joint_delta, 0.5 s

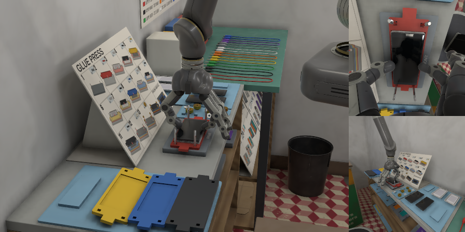R joints -35 38 -20 125 29 25 140, 468 118 39, 0 0 -100, -95 -32 0, 53, tips 0 -39 163, 30 100 174, 0 37 166, -30 101 173. Torso joints 853. Base. Camera -162 1225 616, 49 -78 -39, -85 -52 -1

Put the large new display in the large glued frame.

R506510506496507494497485t500503499i500501499m500495499r500500500 B500500500
